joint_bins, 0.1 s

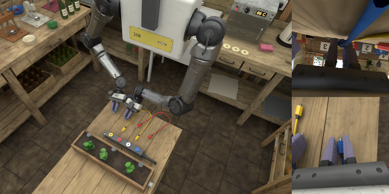R joints -12 38 -69 96 -64 -50 -76, 194 -173 31, 77 15 -62, 18 -98 0, 14. L joints 20 2 -117 76 -33 -84 -64, 200 -71 29, 78 -12 -62, 16 99 0, 14. Torso joints 593. Base. Camera 753 290 1085, -56 -25 -79, -45 89 4

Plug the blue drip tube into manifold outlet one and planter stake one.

125 130 130 140 134 125 126 0 129 134 131 141 127 124 131 0 128 128 128 128
